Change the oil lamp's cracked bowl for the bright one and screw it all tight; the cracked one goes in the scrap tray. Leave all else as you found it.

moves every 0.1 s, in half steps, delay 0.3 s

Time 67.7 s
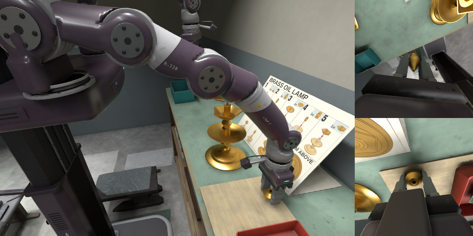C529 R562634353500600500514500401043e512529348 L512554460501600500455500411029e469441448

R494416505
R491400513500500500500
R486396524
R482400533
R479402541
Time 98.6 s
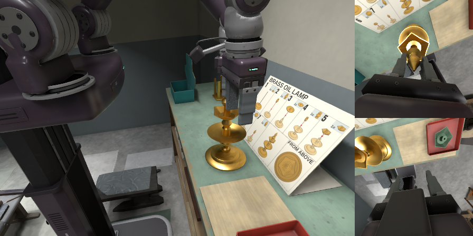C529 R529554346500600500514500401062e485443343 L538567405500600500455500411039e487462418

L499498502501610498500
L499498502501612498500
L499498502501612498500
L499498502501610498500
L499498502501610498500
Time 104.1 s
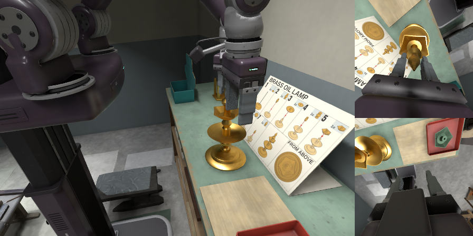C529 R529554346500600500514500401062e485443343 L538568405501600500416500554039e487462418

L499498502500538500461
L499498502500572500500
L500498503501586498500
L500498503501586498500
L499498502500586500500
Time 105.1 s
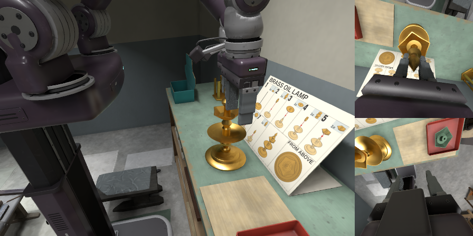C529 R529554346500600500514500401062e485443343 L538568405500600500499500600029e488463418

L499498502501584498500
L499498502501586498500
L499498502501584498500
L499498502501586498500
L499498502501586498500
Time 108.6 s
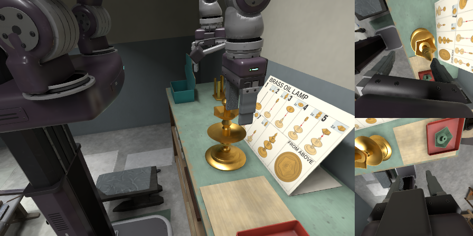C529 R529554346500600501514501401062e485443343 L520548416500600500596500471094e470442426

L462496522
L483498510
hold
hold
hold
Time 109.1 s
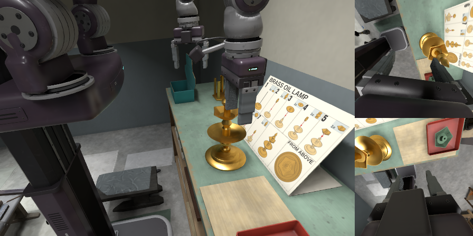C529 R529554346500600500514500401062e486443343 L508547424500600500596500471094e461437430

hold
hold
hold
hold
hold
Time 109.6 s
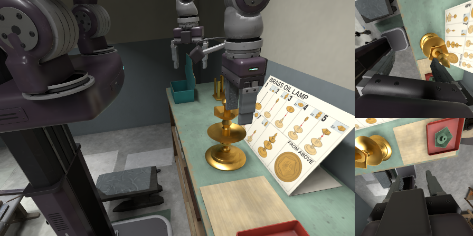C529 R529554346500600500514500401062e485443343 L508547424499600500596501471094e461437430

hold
hold
hold
hold
hold
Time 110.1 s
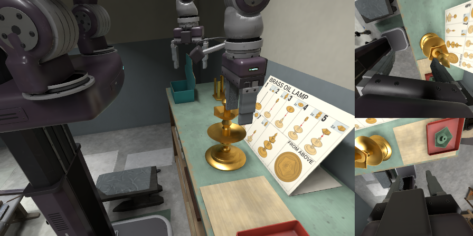C529 R529554346500600500514500401062e485443343 L508547424499600500596501471094e461437430

hold
hold
hold
hold
hold
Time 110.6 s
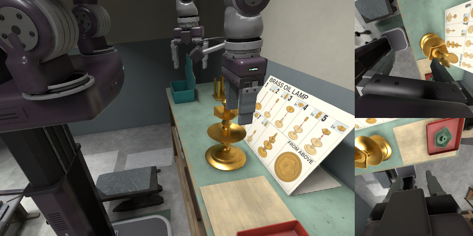C529 R529554346500600500514500401062e485443343 L508547424499600500596501471094e461437430

done
